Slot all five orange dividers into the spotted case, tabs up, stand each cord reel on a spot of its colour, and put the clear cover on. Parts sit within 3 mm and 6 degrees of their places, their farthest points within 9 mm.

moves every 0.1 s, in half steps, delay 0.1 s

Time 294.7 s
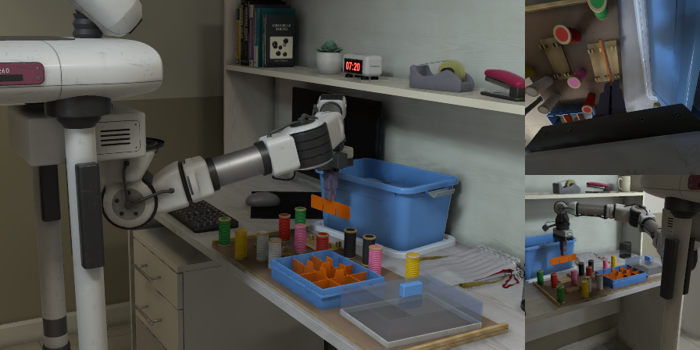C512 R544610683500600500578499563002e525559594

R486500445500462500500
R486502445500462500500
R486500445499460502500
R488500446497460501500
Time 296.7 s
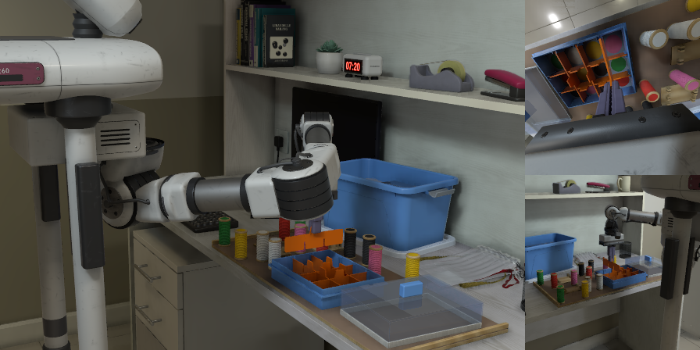C512 R530616627500600500453500588002e518571538

hold
R500502500500500500500
hold
R500500500
hold
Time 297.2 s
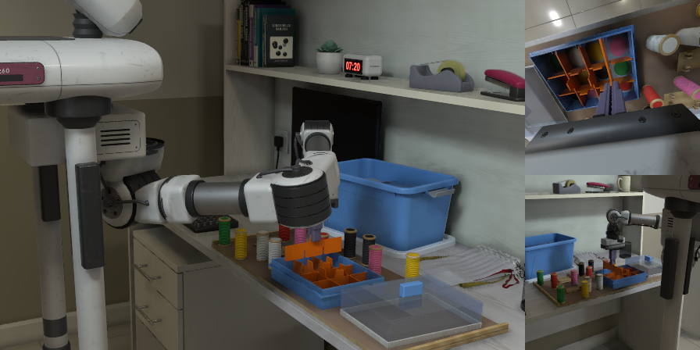C512 R530618626500600500452500588002e518571538

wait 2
R500510500
R500520500
R500522500
R500522500
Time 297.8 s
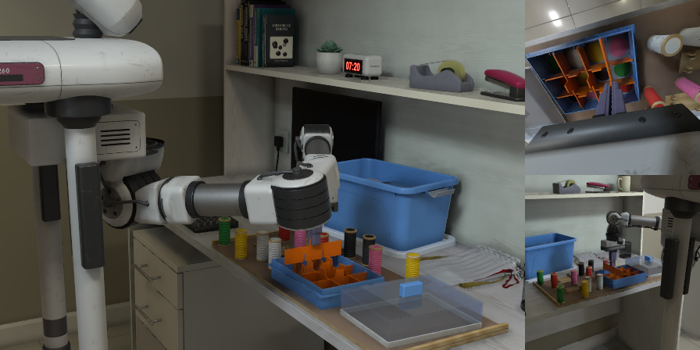C512 R530622626500600500452500588002e518573538

R500524500
R500528500
R500536500
R500540500
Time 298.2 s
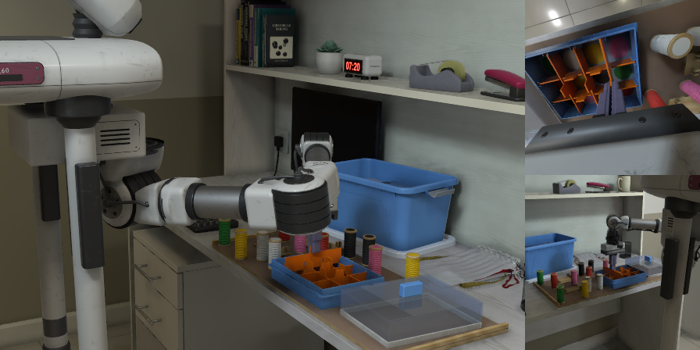C512 R530627626500600500452500588002e518575538

R498534499
R498526499
R500516500
hold
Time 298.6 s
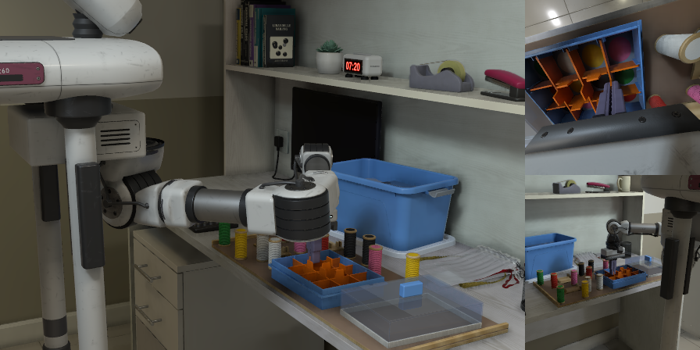C512 R530631626500600500452500588002e518577537

R500508500
hold
hold
hold
hold
R500508500500500500511
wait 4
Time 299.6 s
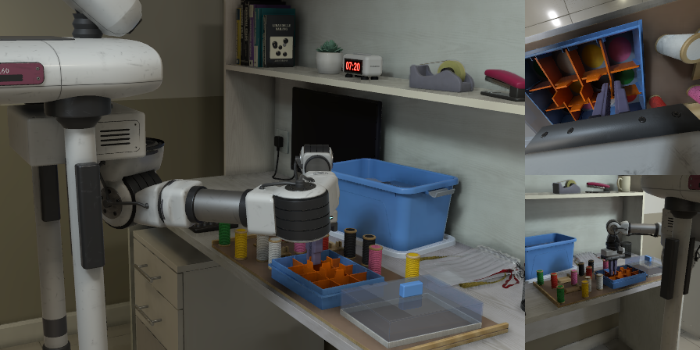C512 R530632626499600500452500588013e518578537

hold
hold
hold
R500486500
R500472500
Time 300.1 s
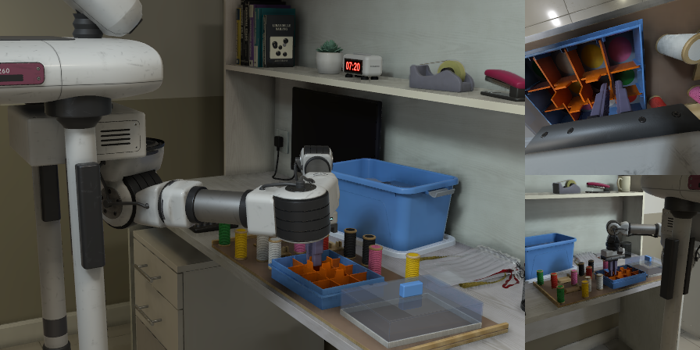C512 R530632626500600500452500588013e518577537

R504454500
R510442502500500500528
R529448505
R551466509
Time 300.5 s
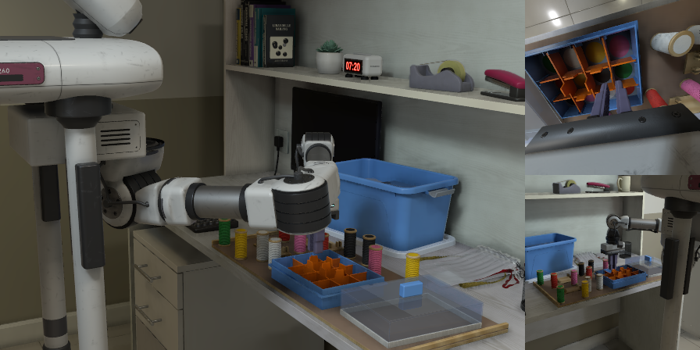C512 R532621627500600500452500588013e518572539

R576484512
R593494515
R599500516
R594504516
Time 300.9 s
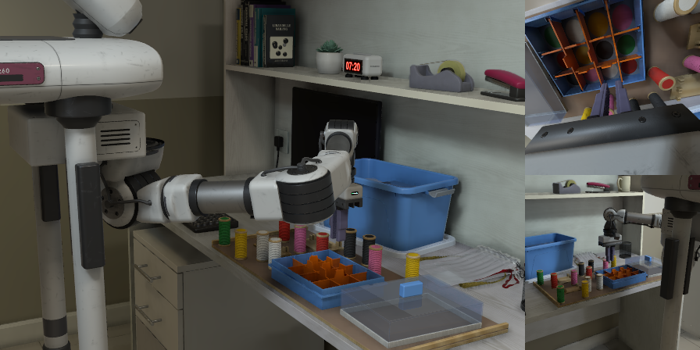C512 R549618629499600500452500588015e522571546

R578506512499500497500
R560508508
R538508504
R519510502
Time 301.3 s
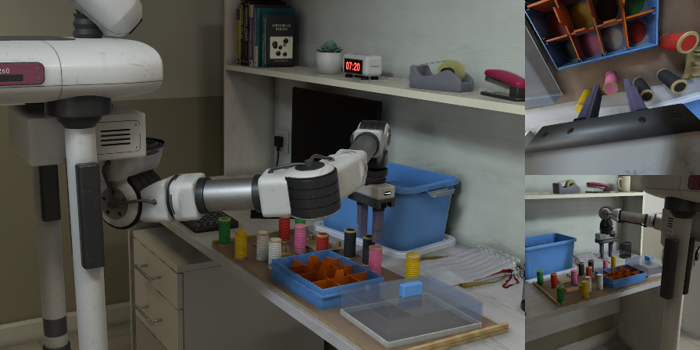C512 R564619632500600500452500588041e524572552

hold
R502502501
hold
hold
hold
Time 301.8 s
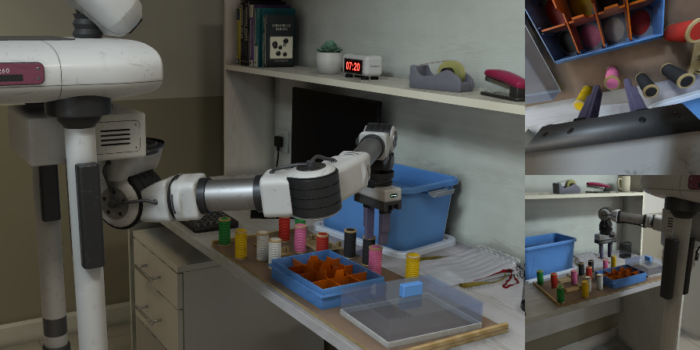C512 R565620632500600500452500588041e524572553

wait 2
R500510500
R500520500
R500528500
R500530500500500500496
R500524500
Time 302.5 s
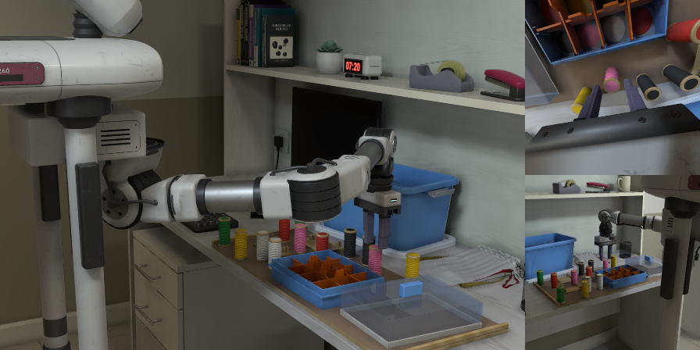C512 R565625632500600500452500588041e524575552

R502516501e502516501
hold
R500502500
R501500498500500500496
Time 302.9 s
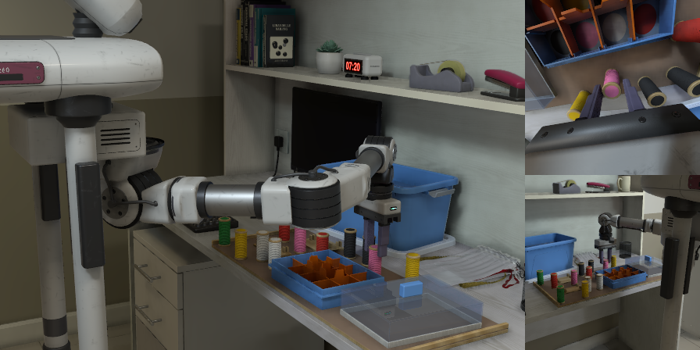C512 R566627632500600500452500588037e524577552

hold
R500500500500500500496
hold
R500500500500500500496
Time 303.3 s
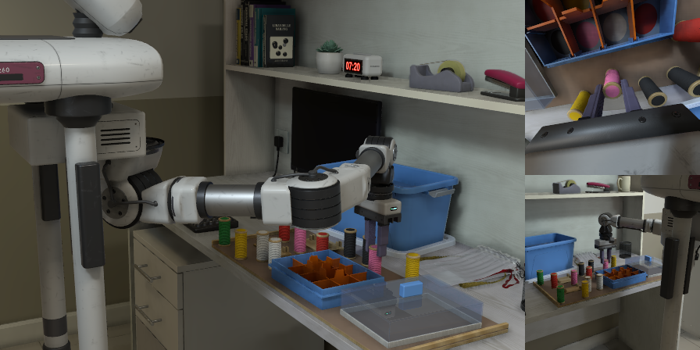C512 R566627632500600500452500588030e524577552

hold
hold
R500486500
R500466500
R500438500
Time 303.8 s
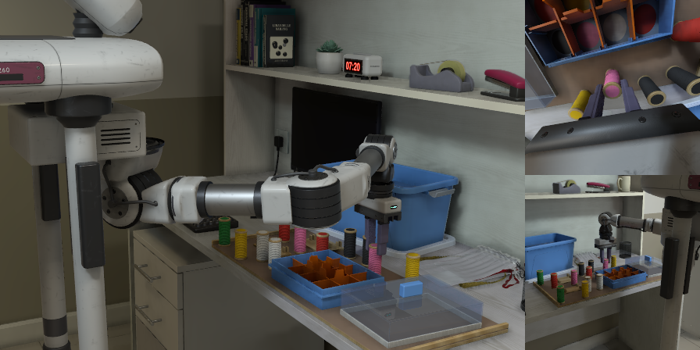C512 R566624632500600500452500588030e524575552

R496420498
R487422490
R474438475
R456464453
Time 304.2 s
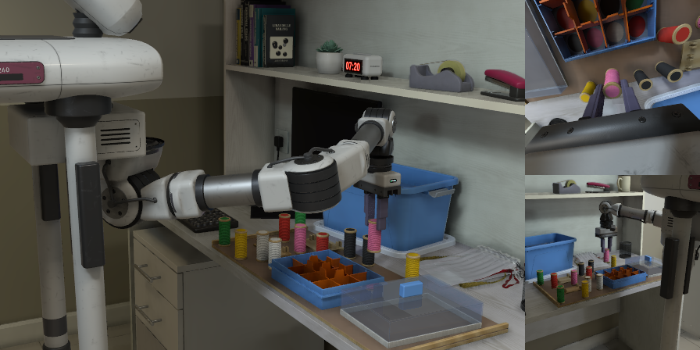C512 R563609629500600500452500588030e523567550

R441486437e462470425
R443508438e460476426
R454522452e468496441
R473526472
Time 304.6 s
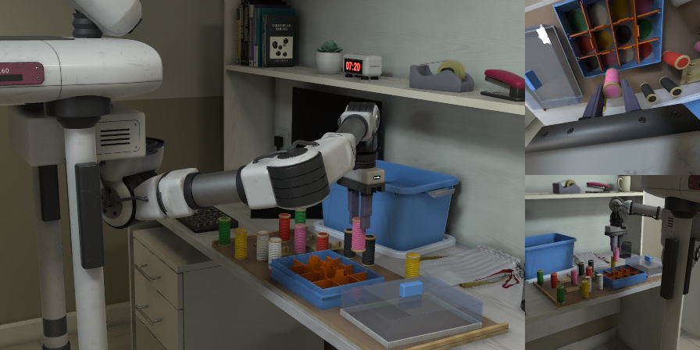C512 R552609617501600500452500588030e515564536

R488520488
R496512498
R500504500
hold
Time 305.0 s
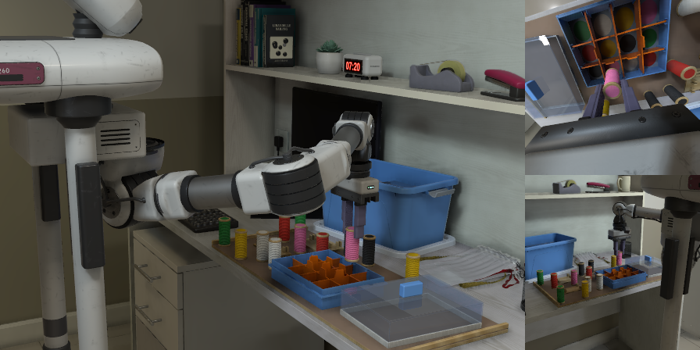C512 R550612616500600500452500588030e515565534

hold
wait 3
R499514502
R499532502
R500548500
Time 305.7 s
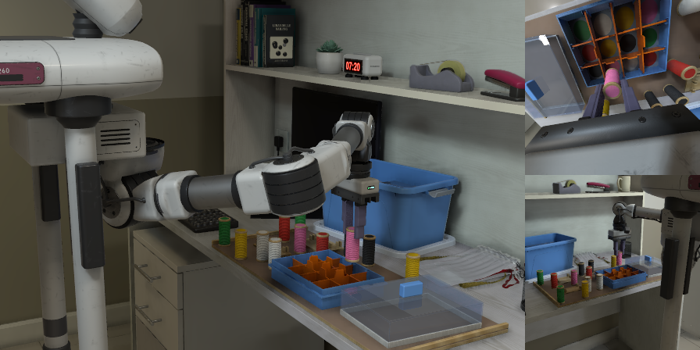C512 R550614616500600500452500588030e515567534

R500554500
R500546500
R498532499
R498520499
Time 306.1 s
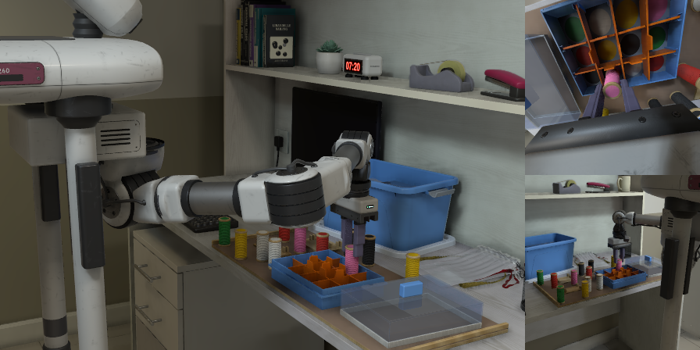C512 R550624616500600500452500588030e515571533

R500514500500500500511
hold
hold
hold
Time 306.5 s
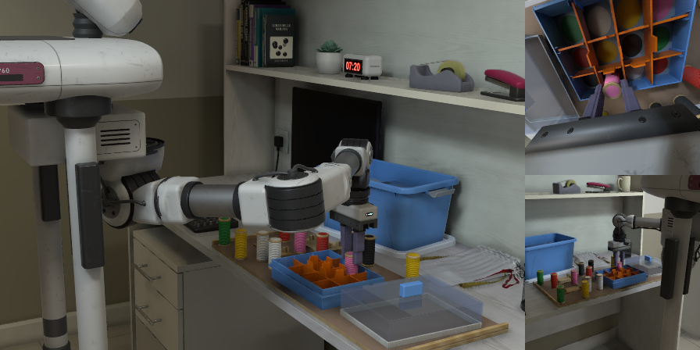C512 R550626616500600500452500588041e515572533

hold
hold
R500486500
R500470500
R502456505
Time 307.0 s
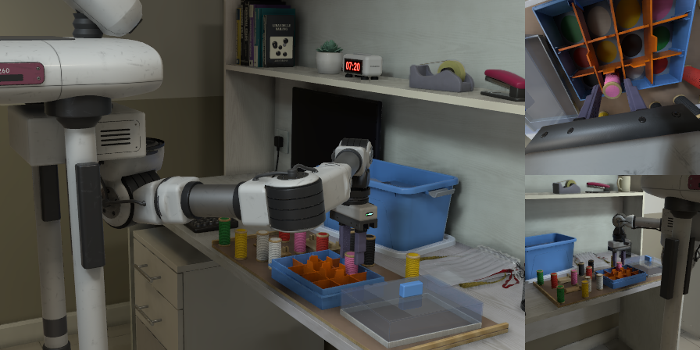C512 R550624616500600500452500588041e515571533

R505452513
R513464533
R523484555
R531496579
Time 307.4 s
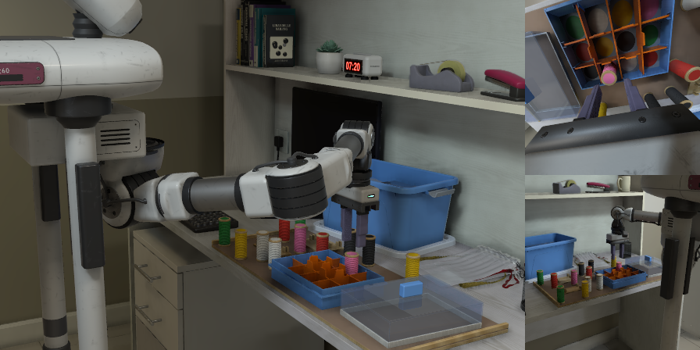C512 R552616621500600500452500588041e518567540

R538500593
R540502598
R539504596
R533510580
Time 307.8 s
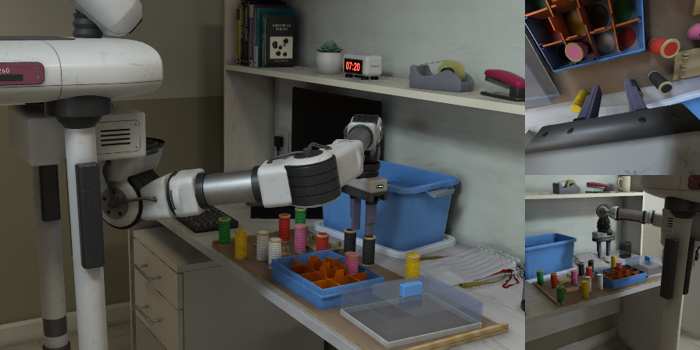C512 R560616640499600500452500588041e526567561

R525516560
R514518535
R508516517
R503510504
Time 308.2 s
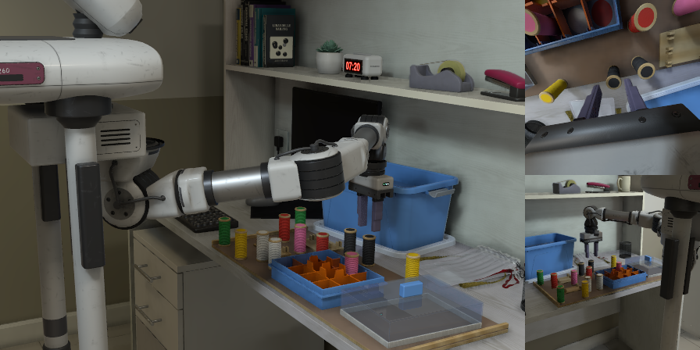C512 R565619651500600499452500588041e527569570

hold
hold
hold
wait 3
R500510500
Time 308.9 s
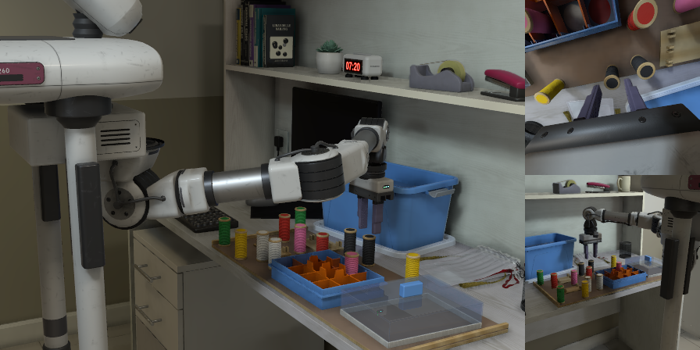C512 R565620652500600500452500588041e527569570

R500522500
R500530500
R500530500500500500496
R500524500
